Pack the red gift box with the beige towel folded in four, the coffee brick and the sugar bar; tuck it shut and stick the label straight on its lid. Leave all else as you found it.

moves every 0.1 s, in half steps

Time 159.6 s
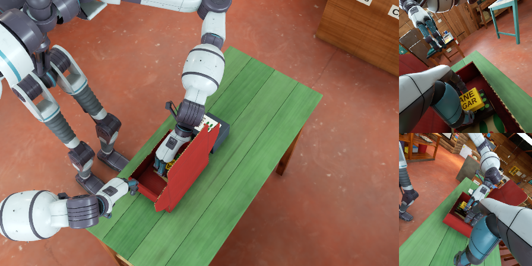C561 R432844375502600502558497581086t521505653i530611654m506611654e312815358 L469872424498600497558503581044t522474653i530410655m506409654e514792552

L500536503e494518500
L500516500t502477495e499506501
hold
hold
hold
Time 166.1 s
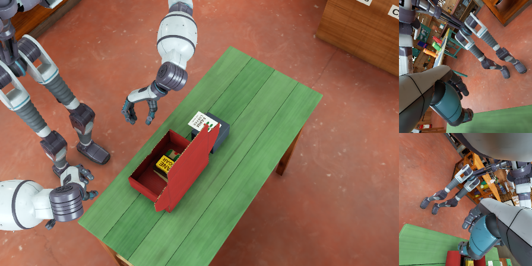C561 R408837386535591523446500584035t521530653i530586654m506586654e300807366 L443850460490591459597500477035t521470653i530414655m506414655e477790583

hold
hold
hold
hold
hold
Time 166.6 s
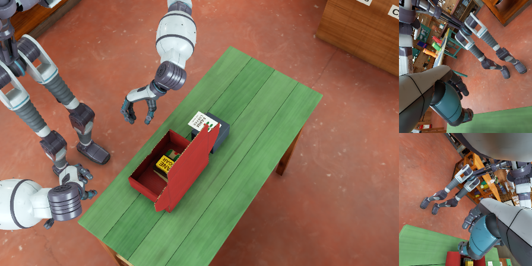C561 R407837386535591522446500584035t521530653i530586654m506586654e300807366 L443850460490591459597500477035t521470653i530414655m506414655e476790583

hold
R533484487e536482495 L534478496
R570470470e573466492 L570456494
R589462462e591462494 L588448491
R587470463e587456496 L587456493
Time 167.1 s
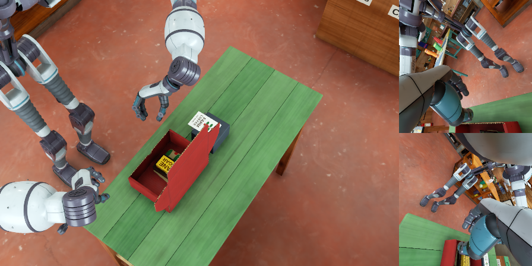C561 R421831380535591523446499584035t521530653i530586654m506586654e313801365 L457842459490591459597500476035t521470653i530414655m506414655e477786581

R583468464e584452498 L586450491
R577466467e581444501 L583446491
R571472472e575452506 L580450491
R571476475e576464513 L581450492
R588486476e596474527 L583454491
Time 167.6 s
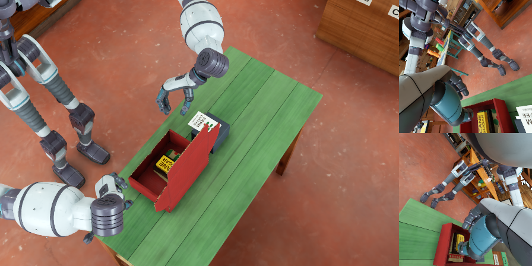C561 R442823371535591523446499584035t521530653i530586654m506586654e335789367 L479827457489591459597501476035t521470653i530414655m506414655e479780575

R603492478e614472538 L580458488
R594502489e602474540 L576464489
R568512499 L572472487
R534508502 L581478480
R508502501 L591488470e499482421
